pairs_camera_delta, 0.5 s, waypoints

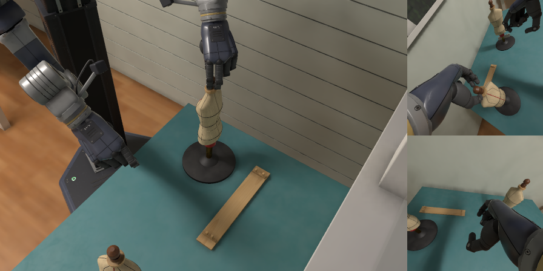R -168 40 902, 34 40 85, 58 63 -52, 30, tips 16 16 107, 16 78 108, 6 44 74, -10 40 66, -22 40 59. L 18 -138 965, -1 64 77, -19 -76 63, 26, tips 15 -26 124, 24 -68 125, 6 -67 125, -10 -40 66, -21 -40 59. Base. Camera 989, 1 -64 -77

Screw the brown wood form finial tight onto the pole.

R: position x=+0 y=+0 z=+0 grip=+1 thumb thumb_x=-1 thumb_y=+0 thumb_z=+0 index index_x=+0 index_y=+0 index_z=+0 middle middle_x=+0 middle_y=+0 middle_z=+0 ring ring_x=+0 ring_y=+0 ring_z=+0 little little_x=+1 little_y=+0 little_z=-1 | L: position x=+1 y=+1 z=-1 rotation rx=+0.3 ry=-36.2 rz=-43.2 thumb thumb_x=+1 thumb_y=+0 thumb_z=+0 index index_x=+0 index_y=-1 index_z=+0 middle middle_x=+0 middle_y=+0 middle_z=+0 ring ring_x=+0 ring_y=+0 ring_z=+0 little little_x=+0 little_y=+0 little_z=+0 | base forward=+0 left=+0 turn_left=+0.0
